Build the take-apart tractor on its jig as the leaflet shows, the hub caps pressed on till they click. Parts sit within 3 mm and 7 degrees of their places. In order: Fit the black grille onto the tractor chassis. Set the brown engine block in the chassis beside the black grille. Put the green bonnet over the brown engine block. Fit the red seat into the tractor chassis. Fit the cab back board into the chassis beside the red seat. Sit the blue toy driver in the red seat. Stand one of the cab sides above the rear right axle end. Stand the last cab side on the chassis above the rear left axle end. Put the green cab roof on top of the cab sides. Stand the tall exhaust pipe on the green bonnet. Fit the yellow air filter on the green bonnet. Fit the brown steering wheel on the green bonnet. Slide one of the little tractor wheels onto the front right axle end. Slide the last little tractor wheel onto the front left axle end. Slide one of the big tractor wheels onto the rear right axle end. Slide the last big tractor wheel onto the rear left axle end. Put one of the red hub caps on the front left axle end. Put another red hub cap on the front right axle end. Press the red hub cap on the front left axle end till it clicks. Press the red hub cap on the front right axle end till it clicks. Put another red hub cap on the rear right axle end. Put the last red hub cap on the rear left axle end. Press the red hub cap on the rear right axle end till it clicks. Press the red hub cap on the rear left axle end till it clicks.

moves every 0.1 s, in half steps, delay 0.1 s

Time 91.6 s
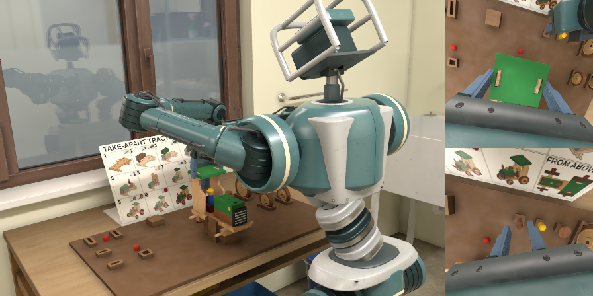C514 R479635635486599507551501586032e559569617 L486604590485597519581500558092e449540519

R500536500
R501528502
R501518502
hold
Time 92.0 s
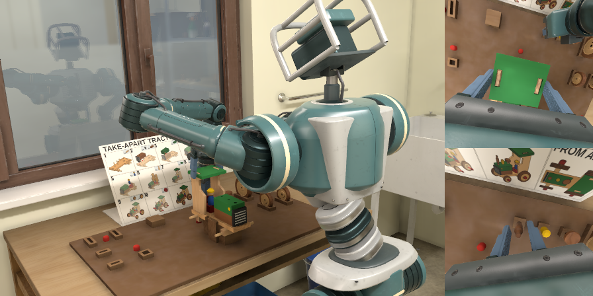C514 R479642636486599507551501586032e559574615 L486604590485597519581500558092e449540519

hold
R500500500500500500474 L500502500500500500513
hold
L500500500
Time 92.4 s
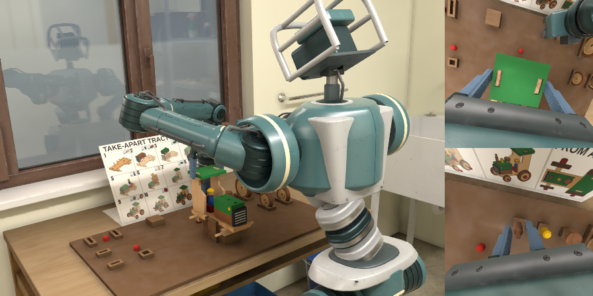C514 R479643636486599507551501586024e559574615 L485604589485597519581501558102e449540519

hold
hold
hold
R500498500 L500496500
R500484500 L500480500
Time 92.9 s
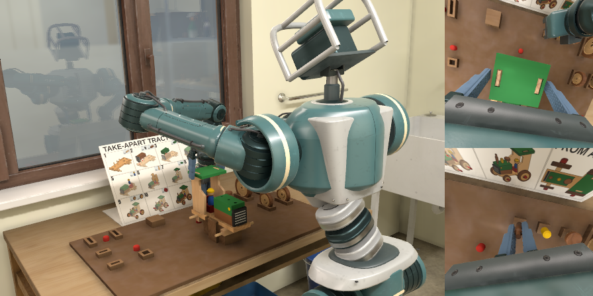C514 R479643636486599507551501586013e559574615 L486604589485597519581501558105e449540519

R500466500 L499460498
R502454499e503468510 L494446492
R506450495 L484446482499500498500
R530452480497504502500 L463476457495500496500e485496446
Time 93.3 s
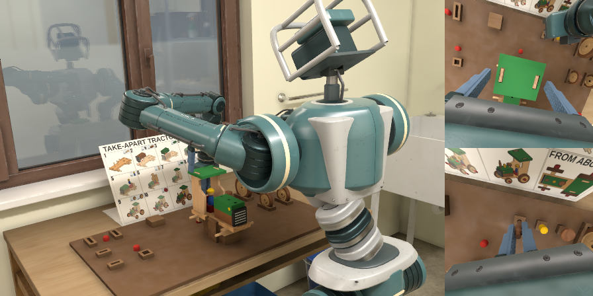C514 R479636636486599507551501586013e560570617 L485596589485597519581500558105e449537517

R555460464494510505500 L445510433491500494500e475516426
R574466452492512506500 L436526421490500493500e473530410
R581468442490514507500 L434526417490500493500e478536407
R578464434489516508500 L434528417490500493500e485536406
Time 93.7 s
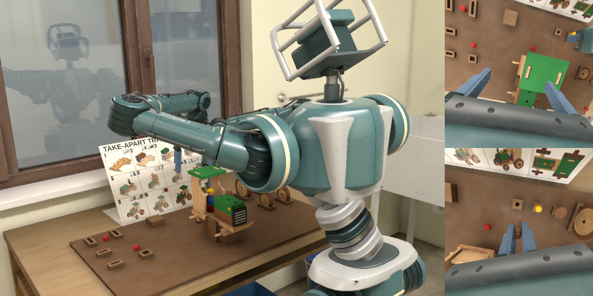C514 R489627629483598505555506583013e573563627 L475595576490598514581500558105e445540502

R569462429489514508500 L438532419490500493500
R562460422490514507500 L437544422488500494500
R550458416490514507500 L442556429488500494500
R539456411490514507500 L451560437491500494500
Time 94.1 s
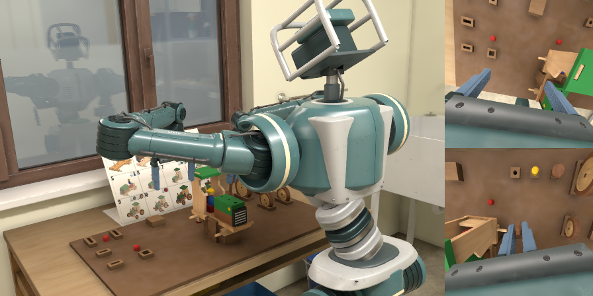C514 R505618614476597500563515576013e589558634 L461603558495600507581500558105e443548482

R530460406489516506500 L458558447491500494500
R517466402490516507500 L471542464
R507472395490514507500e470480490 L481528477496500498500
R495480396490514507500e452482483 L492514489
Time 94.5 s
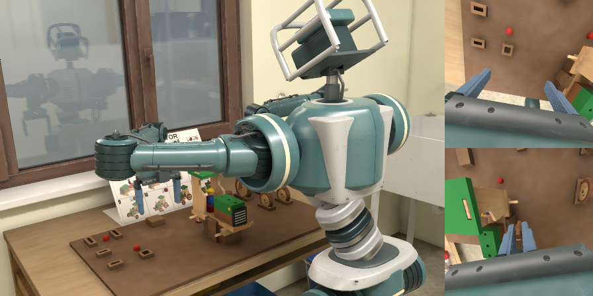C514 R511609593471596496570524567013e591555634 L452615547500600501581500558105e445555471

R488486397490514507500e441488477
R482492406490512507500e439496475
R482496419493510508500e444498475
R485500439494508505500e456498478
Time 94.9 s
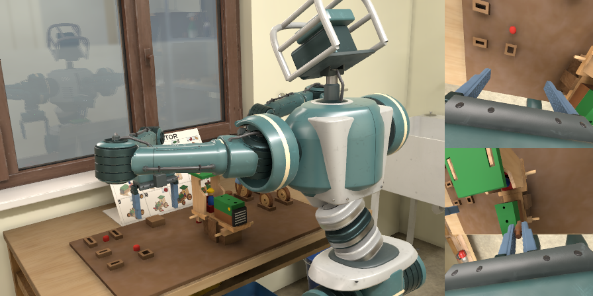C514 R509606571465594492575533558013e580552630 L451616545500600500581500558105e445556470

R489500461495504504500
R494500482
hold
hold
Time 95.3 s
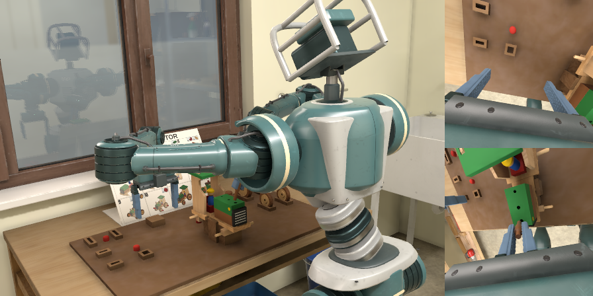C514 R507606561463592490576536554013e573552626 L451616545500600500581500558105e445556470

R500500500500502500500
R500504500
R503508500502500499500
R503510500
R500510500
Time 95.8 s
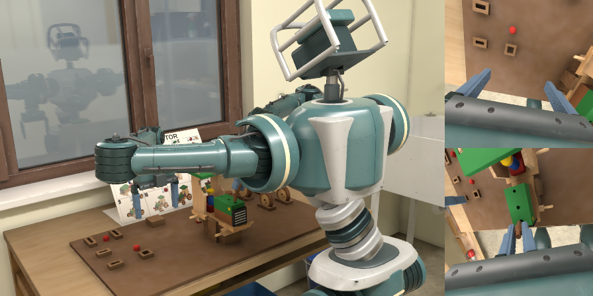C514 R507607561463592491577536553013e573552626 L451616545500600500581500558105e445556470

R500508500
R501504502
R504500502502500499500
R504500502504500495500
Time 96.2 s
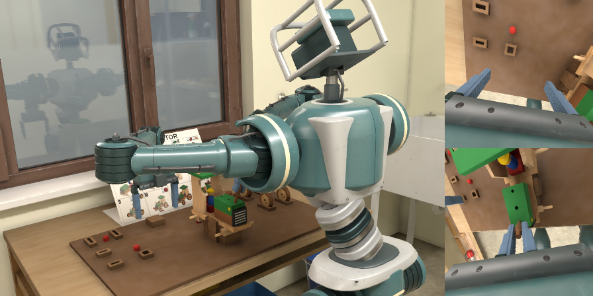C514 R507608561463592491577536553013e573553626 L451616545500600500581500558105e445556470

R500500500507500490500
R497500500509500486500
R496500498511500484500
R496500498511500484500
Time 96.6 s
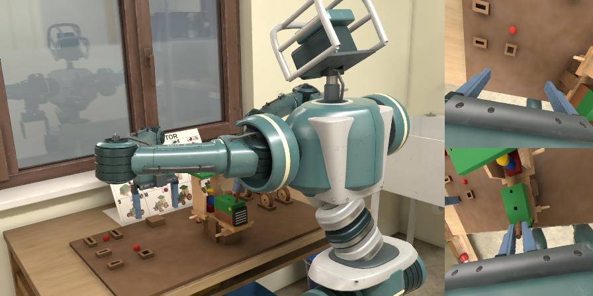C514 R507608561469595495579528555013e569551624 L451616545500600500581500558105e445556470

R495500496511500484500
R495500496511500484500
R495500496511500484500
R495502496510500487500
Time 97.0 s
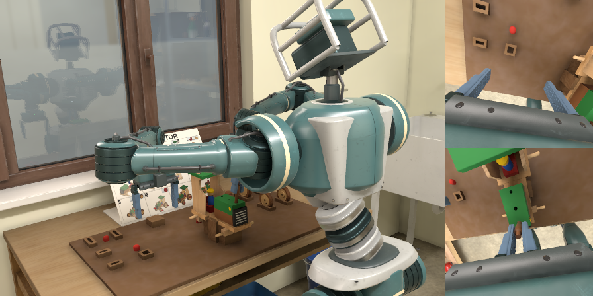C514 R506608560481598503581514557013e562548618 L451616545500600500581500558105e445556470

R495504496509500488500
R496506498507500490500
R498508497
R499510498
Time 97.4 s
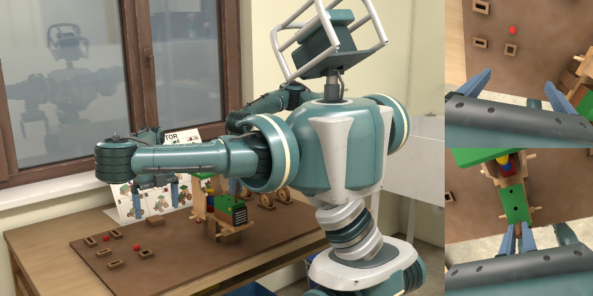C514 R506609560491599510582502557013e557547612 L451616545500600500581500558105e445556470

R500512500
R500510500
R500506500
hold
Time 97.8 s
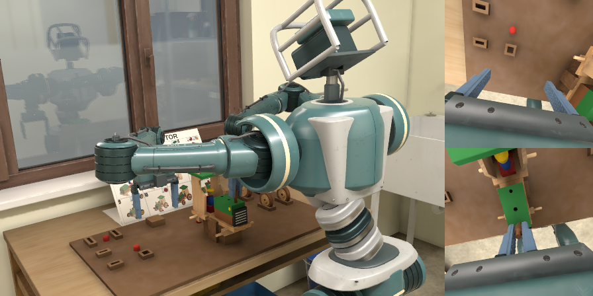C514 R505611559491599510582502557013e556548612 L451616545500600500581500558105e445556470

hold
R500502500500500500514
hold
hold
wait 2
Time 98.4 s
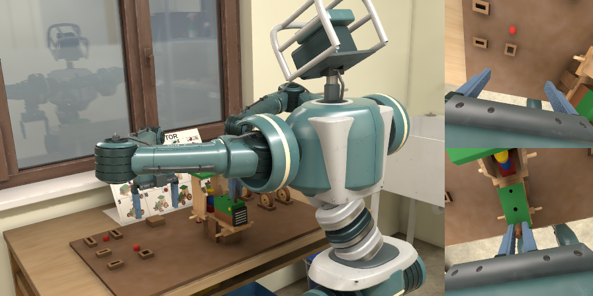C514 R505612559491599510582502557019e556548612 L451616545500600500581500558105e445556470

hold
R499488498
R500468500
R501448502
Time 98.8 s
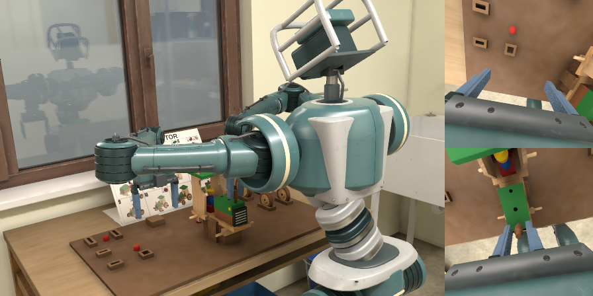C514 R505611559491599510582502557027e556548612 L451616545500600500581500558105e445556470

R502434506e512462499
R507450530500500500506
R516490565
R524522592
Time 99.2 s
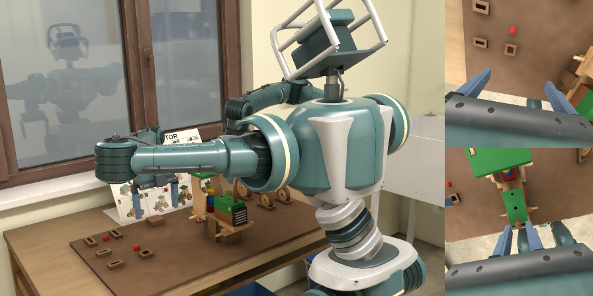C514 R506599562490599510582502557031e560542613 L451616545500600500581500558105e445556470

R527532600
R521536599
R512538600
R502542600
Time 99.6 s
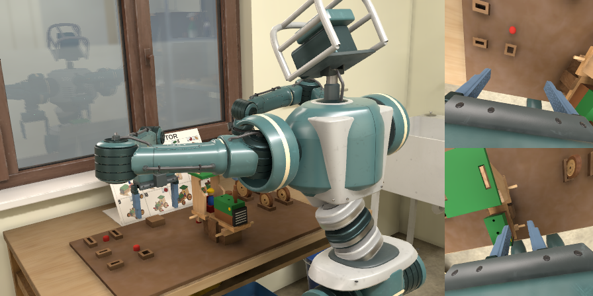C514 R511605583490599510582502557033e573547625 L451616545500600500581500558105e445556470

R492544596
R482546596e526526515
R474548592e510524507
R465548591e500530503
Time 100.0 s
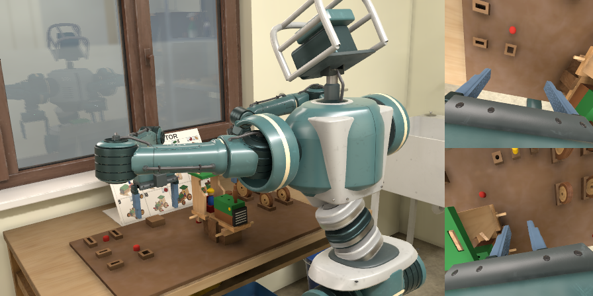C514 R509615605490599511582502557033e582553631 L451616545500600500581500558105e445556470

R461548589e485532496
R456550588e475532493 Le501494502
R452550583500500503500e469534488
R451546579
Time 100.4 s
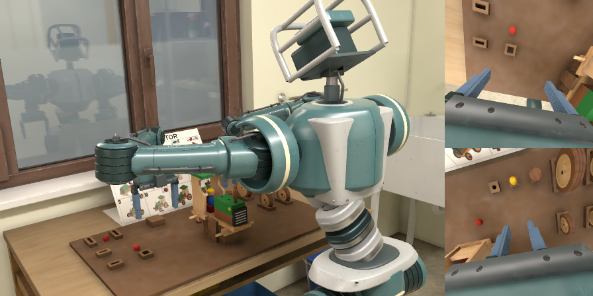C514 R501626625491599511582501557033e579560630 L451616545500600500581500558105e445556470

R455542571
R462534556
R473522537
R484510519
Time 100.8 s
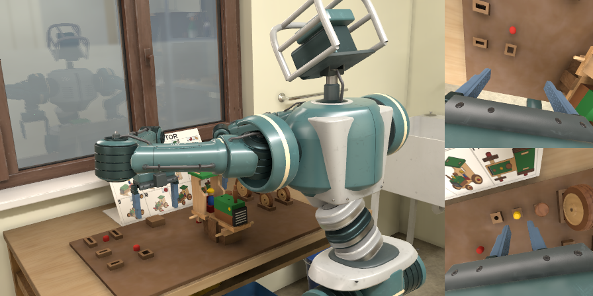C514 R492636641491599511582501557033e571568626 L451616545500600500581500558105e445555470

R492504506
hold
hold
hold
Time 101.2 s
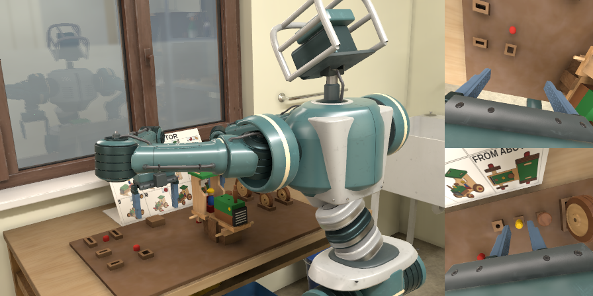C514 R490637644490599511582502557033e568569624 L451616545500600500581500558105e445555470

R500516500
R500534500
R500538500
R500530500
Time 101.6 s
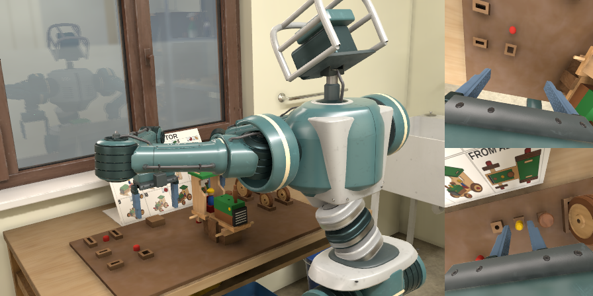C514 R490641644490599512582502557033e568571623 L451616545500600500581500558105e445555470

R500520500
hold
R500502500
R499500498500500500474
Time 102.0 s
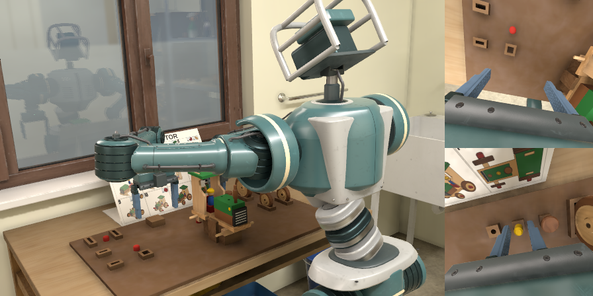C514 R491646644490599512582501557033e567574623 L451616545500600500581500558105e445555470

hold
hold
hold
hold
